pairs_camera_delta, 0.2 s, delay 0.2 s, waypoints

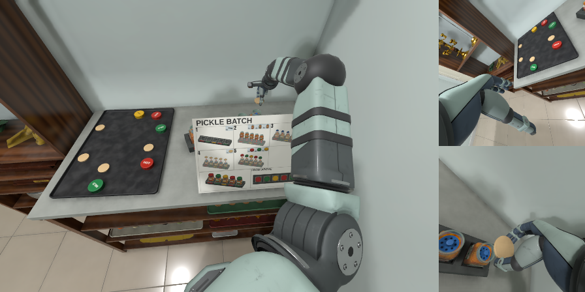R 194 -224 806, 0 66 75, 6 -75 66, 42, tips 13 8 105, 20 62 106, 6 61 105, -8 35 49. L -382 184 260, 0 66 75, 62 59 -51, 81, tips 13 10 103, 18 -89 104, 3 -89 105, -11 -90 102. Base. Head -39 49. Camera 639, 0 -66 -75

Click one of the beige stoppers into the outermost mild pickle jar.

R: position x=-1 y=+22 z=+27 rotation rx=-0.3 ry=-0.4 rz=-0.7 grip=-15 thumb thumb_x=+0 thumb_y=+8 thumb_z=+0 index index_x=+0 index_y=-4 index_z=-1 middle middle_x=+0 middle_y=-3 middle_z=-1 ring ring_x=+0 ring_y=+0 ring_z=+0 | L: position x=+0 y=+0 z=+0 rotation rx=+0.1 ry=+0.0 rz=+0.0 | base forward=+0 left=+0 turn_left=+0.0 | head pan=+0.1 tilt=+0.0
